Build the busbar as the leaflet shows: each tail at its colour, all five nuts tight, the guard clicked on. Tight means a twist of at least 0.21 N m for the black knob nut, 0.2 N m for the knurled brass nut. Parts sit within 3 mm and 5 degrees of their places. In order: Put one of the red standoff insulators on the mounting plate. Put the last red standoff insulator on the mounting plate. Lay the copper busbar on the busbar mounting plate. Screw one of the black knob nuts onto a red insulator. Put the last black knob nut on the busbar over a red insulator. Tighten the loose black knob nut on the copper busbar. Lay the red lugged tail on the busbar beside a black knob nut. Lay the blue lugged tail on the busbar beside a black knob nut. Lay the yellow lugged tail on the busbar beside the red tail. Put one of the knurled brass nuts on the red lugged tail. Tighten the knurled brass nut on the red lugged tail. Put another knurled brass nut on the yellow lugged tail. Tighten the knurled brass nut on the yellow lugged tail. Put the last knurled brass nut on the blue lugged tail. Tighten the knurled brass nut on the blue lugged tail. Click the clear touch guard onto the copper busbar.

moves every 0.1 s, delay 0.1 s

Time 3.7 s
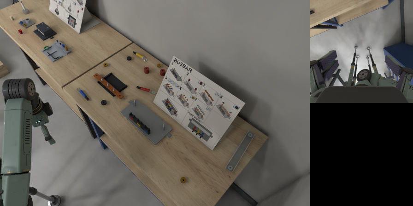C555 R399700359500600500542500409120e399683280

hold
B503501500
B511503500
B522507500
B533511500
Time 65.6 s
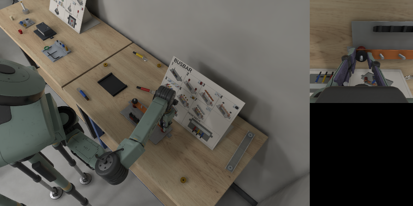C555 R514757395500600500430500571030e463705321

R500500500500535500500e502504500
R500500500500543500500
R500500500500546500500e499498500
R500500500500547500500e501503499
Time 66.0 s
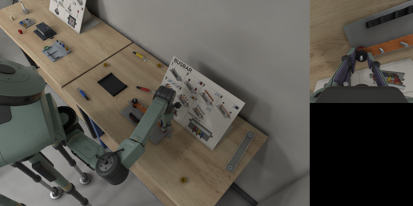C555 R514757395500600500463500593030e463705321

R500499500500544500500
R500499500500534500500
R500499500500523500500
R499499500500514500500e500501500
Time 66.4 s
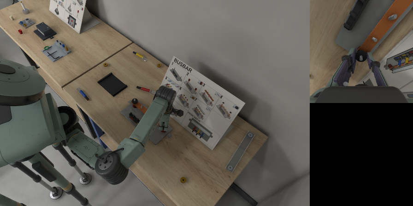C555 R514757395500600500522500598030e463704321

R499499500500510500500e502506499
hold
hold
hold
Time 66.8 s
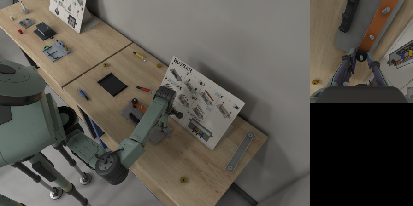C555 R514757395500600500534500594030e463705321

R499499501500502500512
hold
hold
hold
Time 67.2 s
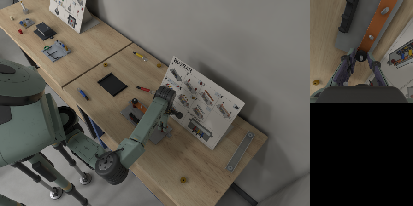C555 R514756395500600500536500593036e463705321

hold
hold
R499492501
R498477502
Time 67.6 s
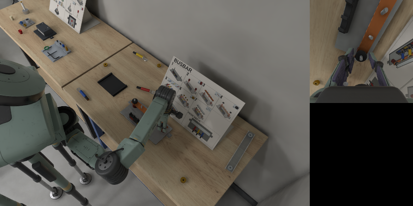C555 R514756395500600500536500593042e463705321

R494471508500491500500
R488478518500474500500
R483489526500459501500
R480496531500451501500
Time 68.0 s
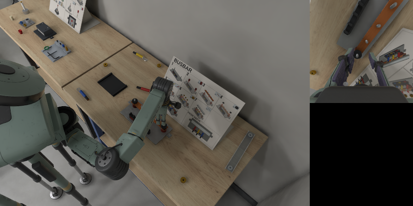C555 R510746401500600500511500599042e464701324

R479499533500449500500
R478500535500447500500
R479500535500448500500
R481500536500448500500
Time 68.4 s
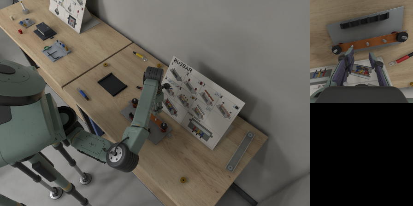C555 R501745415500600500438500578042e472706331

R485500537500448500500e517502530
R488501538500448501500e515500532
R490500540500446501500
R493500541500447500500e513500537
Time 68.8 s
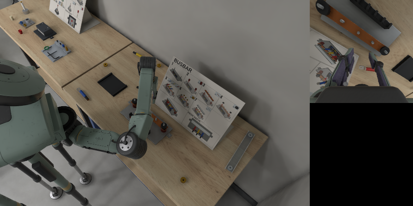C555 R495746432500600499401500511042e480708344

R495500541501446500500e510497537
R497501538501448500500e511505537
R498505535500448500500e509506534
R499508532500446500500e505501529
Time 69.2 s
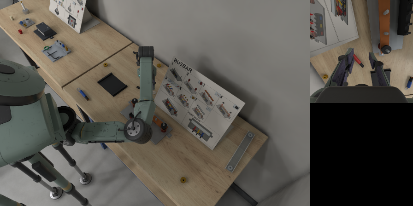C555 R493746449500600500423499436042e485709361

R499515528501457500500e504505523
R499526525501475500500e506513520
R500531519501490500500
R500526509
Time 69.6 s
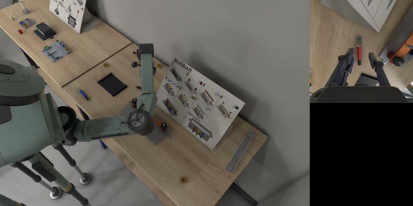C555 R493755461499600500465499406042e488712372

R500517502
R500508499
hold
hold
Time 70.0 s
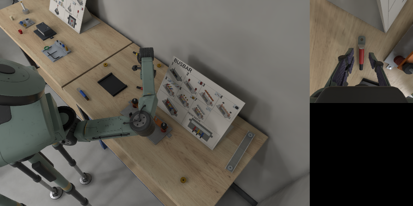C555 R493761462499600500466500406042e489716373

hold
R500507500500501500493
R501515500
R501516499
R501512499500501500500
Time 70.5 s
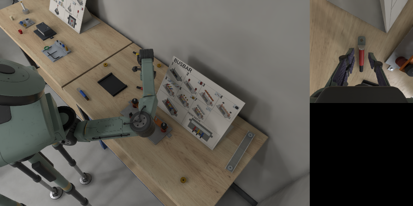C555 R493764462500600500465500406036e490718373

R500506500
R500502500
hold
R500500500
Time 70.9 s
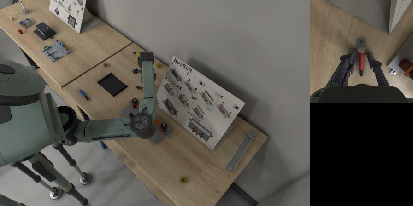C555 R493767462500600500464500407035e490719372

R500500500500500500473
hold
hold
hold
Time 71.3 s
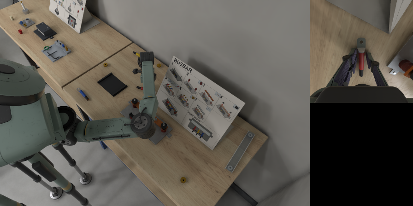C555 R493767462500600500464500407023e490719372

hold
hold
hold
hold
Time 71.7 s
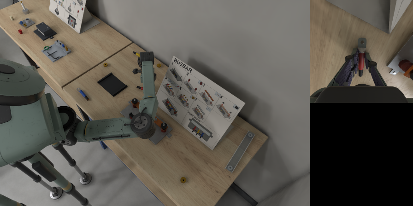C555 R493767462500600500464500407017e490719372

R500497500
R500483500
R498467501
R487454501500499500500
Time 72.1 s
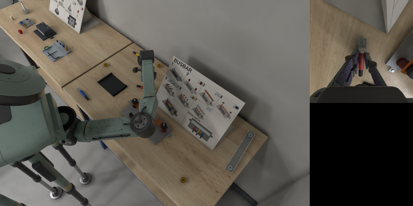C555 R493763462500600500464500407017e490718372

R473452502500498500500
R457465504499493500500
R445481505499488500500
R438492503500486500500
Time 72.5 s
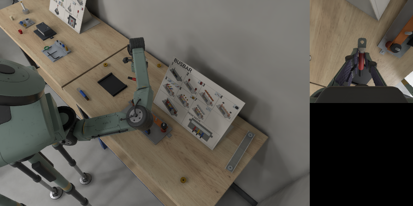C555 R479745463500600500471500404017e487708375

R441498496500485501500
R456500478500476501500
R476501460500467501500e502508470
R503501448499465501500e498505449
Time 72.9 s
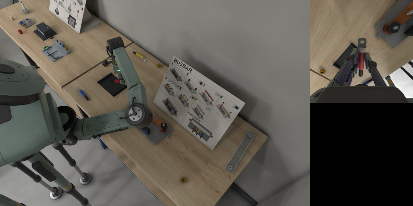C555 R457744458501600501502501400017e486707377

R523501445499466501500e492503437
R533500446499468501500e486503434
R536500447499470501500e481502437
R535503450499472500500e478503444
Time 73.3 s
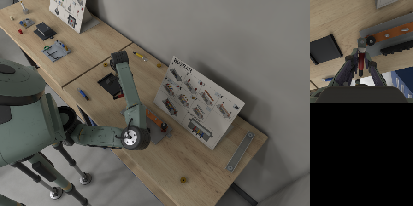C555 R466744435500600501549501413017e483709352

R531506457499475500500e476498453
R522511470499484500500e479495466
R512513484499494500500e488497482
R505509494e496501493
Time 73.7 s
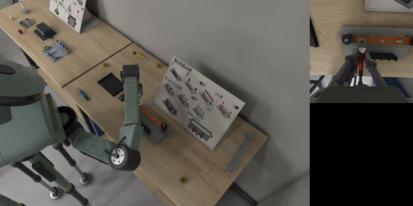C555 R477748419499600500572501431017e474709332

hold
hold
hold
R500504500
R500507500
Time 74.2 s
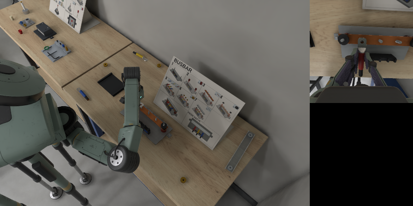C555 R478749418500600500573500431017e473709330

R500510500
R500512500
R500513500
R500511500
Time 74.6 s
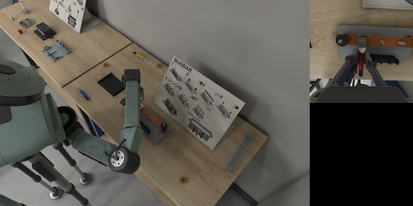C555 R478753418500600500573500431017e473711330

hold
R500502499
hold
R500500500500500500500
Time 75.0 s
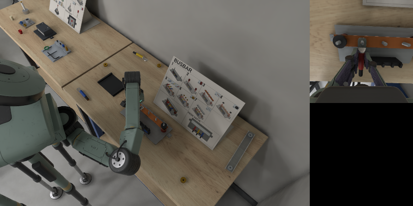C555 R478756418500600500573500431017e473712330

R500501500500500500518
hold
hold
hold
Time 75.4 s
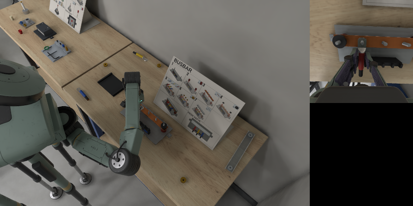C555 R478756418500600500573500431024e473713329

hold
hold
R500497500
R498483501
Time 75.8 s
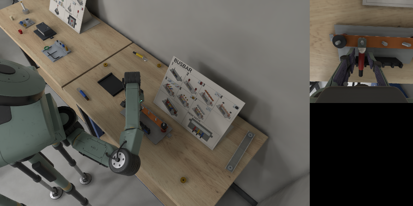C555 R478756418500600500573500431035e473713329

R492470504500502500500
R473473513500515500500e494469512
R454484522500528500500e494462519
R444494527500534500500e505476529
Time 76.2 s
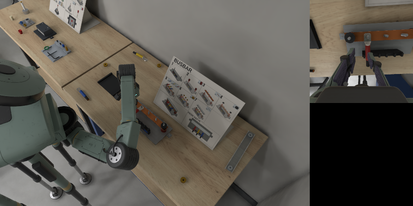C555 R470746422500600500562500421035e472705332

R441499528500535500500e518495540
R441501528500534501500e524504550
R442501528501533501500e522503557
R441500528501534501500e518501563
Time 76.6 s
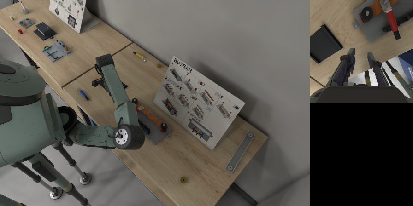C555 R445745434501600499516499401035e477699349

R441501528501534501500e512500570
R442501528501534501500e505500573
R441501528501535501500e497499577
R441504528501537501500e490500577
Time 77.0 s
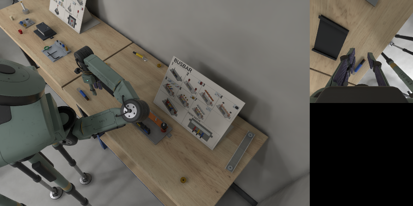C555 R417746447501600500460500409035e482697386

R443510527501538501500e485505575
R452522523501529501500e486519570
R464532517501517501500e490525554
R480532509e495519529
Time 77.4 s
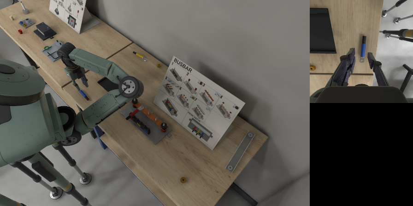C555 R399752456501600500427500431035e477700410

R493525503e500512510
R499513501
R499505500500500501500
R500501500
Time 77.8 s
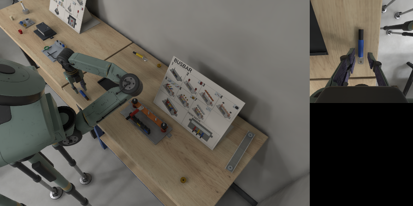C555 R395761458500600500425500434035e476706418

hold
R500501500
R500508501
R500514502500501500500
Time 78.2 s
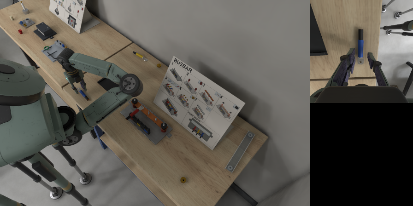C555 R395761458500600500425500434035e476706418

R500515502
R499512502
R500507501
R500502501
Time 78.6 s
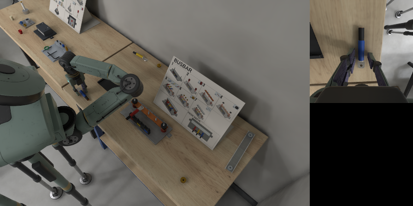C555 R395767459500600500424500435035e476708419

R500500500
hold
R500500500
hold
R500500500500501500473
hold
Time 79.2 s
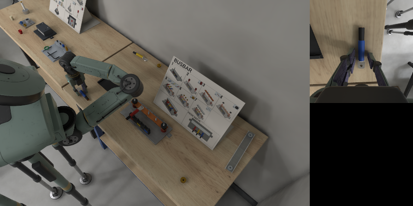C555 R395767459500600500424500435035e476708419

hold
hold
hold
hold
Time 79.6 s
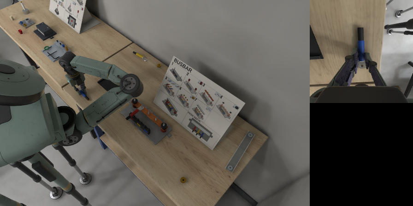C555 R395767459500600500424500435018e476708419

hold
hold
R500491500
R500474500
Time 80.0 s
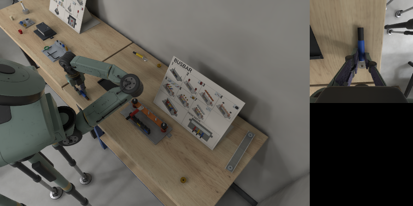C555 R395766459500600500424500435017e476708419

R506459497500501500500
R517452490500503500500
R532458481500510500500
R545474474499520500500e520500446
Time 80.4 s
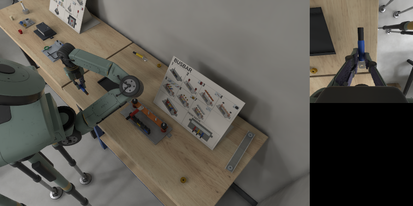C555 R402747455499600501419500441017e479702408

R553488469499526500500e521509436
R557496467499527499500
R558499466499526499500
R556500466499525499500e503510424
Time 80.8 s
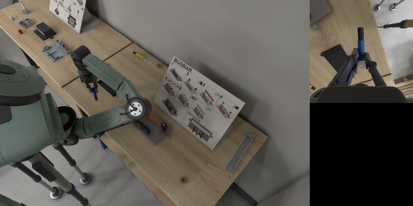C555 R423744443500600501404500471017e485705386

R555501467499524499500e492503423
R557501467499524500500e483499422
R557500467499524500500e476496428
R557500466499525499500e475500438
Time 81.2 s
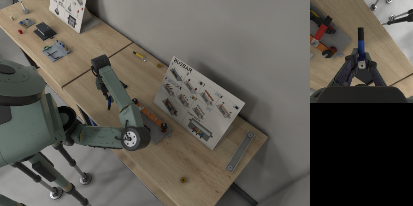C555 R447744428499600501400499506017e483709353

R555500467499524499500e470494447
R556501468499524499500e471494456
R557500467500525499500
R557500466500524499500
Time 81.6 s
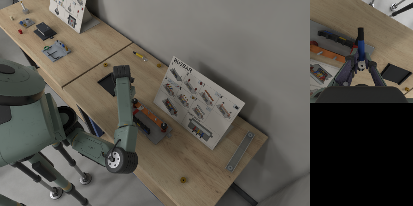C555 R471744414499600500409499542017e471707329

R554501468499524499500
R551504470499525499500
R540508476499519499500
R525513486500509499500e495502494
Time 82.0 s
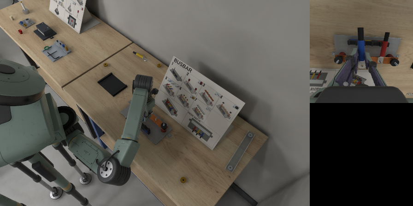C555 R493745401499600500429499570017e465710320

R511513494e495499496
R504507498
hold
hold
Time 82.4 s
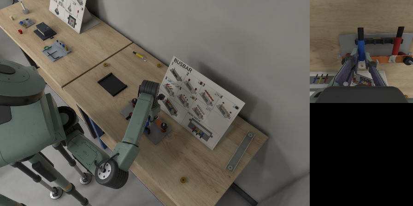C555 R497749398500600500432500573017e463710317

hold
R500503500
R500507500
R500511500
R500512500
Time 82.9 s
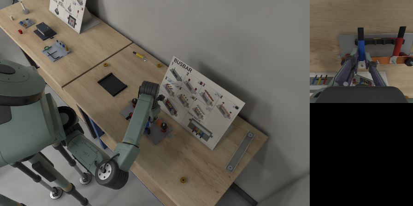C555 R497751398500600500432500573017e463711317

R500512500
R499511500
R500506500
hold
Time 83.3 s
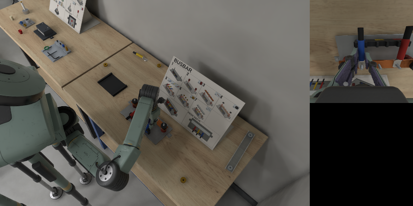C555 R497756398500600500432500573017e463713316

hold
hold
R500501500500501500514
hold
hold
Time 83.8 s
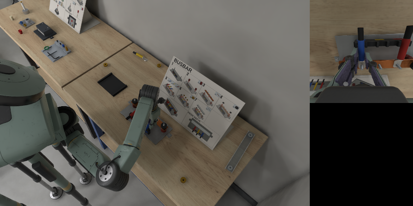C555 R497756398500600500433500574019e463713316

hold
hold
hold
R500492500
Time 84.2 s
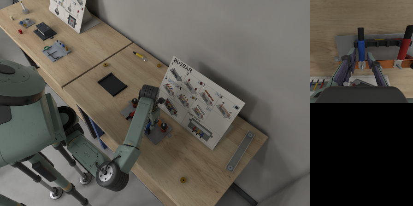C555 R497757398500600500433500574031e463713316

R500480500
R500474500
R499477500
R500485500
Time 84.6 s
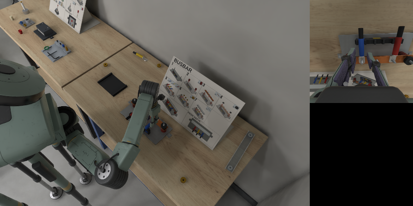C555 R497748398500600500433500574031e462710317

R500493500
hold
hold
B500500501
B502501511
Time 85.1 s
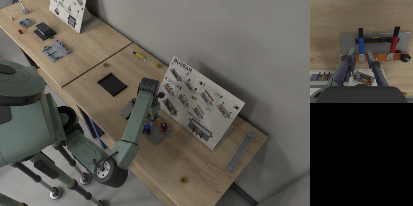C555 R497745398500600500433500574031e462708318

B507504528
B511507543
B512508548
B510506542
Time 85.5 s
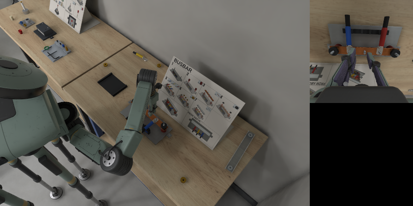C555 R494746418500600500425500566031e468708334

B507504527
hold
hold
hold
